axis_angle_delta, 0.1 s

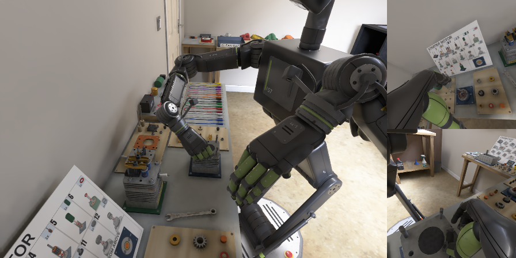R 347 -23 90, -48 -8 -88, -22 97 3, 9, tips 18 30 107, 18 64 108, 7 43 74, -10 40 66, -21 39 59. L 405 345 339, 0 0 -100, -100 0 0, 96, tips 15 12 123, 21 -106 124, 4 -106 125, -13 -107 122, -28 -104 102. Base. Camera 629 574 652, -29 -77 -56, -94 34 2

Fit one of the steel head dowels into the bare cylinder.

right position: 0.0 0.0 -0.5; rotation: -0.98 -0.22 0.00 0.7; gripper: 0.8; thumb: 0.0 0.0 0.0; index: 0.0 0.1 0.0; middle: 0.0 0.0 0.0; ring: 0.0 0.0 0.0; little: 0.1 0.0 -0.1
left position: 0.0 0.0 0.0
base: 0.0 0.0 0.0
